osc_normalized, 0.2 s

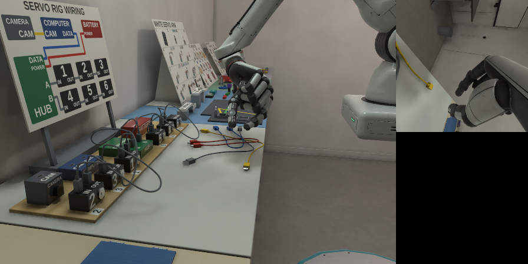R 497 267 118, 25 79 -56, -95 31 3, 5, tips 30 44 177, 30 88 178, 8 53 98, -14 52 85, -30 52 79. Base. Camera 407 1161 344, 22 -94 -28, -97 -23 1

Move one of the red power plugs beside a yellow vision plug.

[0.100, -0.103, 0.002, -0.003, 0.016, -0.222, 0.93, 0.000, 0.000, 0.000, 0.000, 0.000, 0.000, 0.000, 0.000, 0.000, 0.000, 0.000, 0.000, 0.000, 0.000, 0.000, 0.000, 0.000, 0.000]
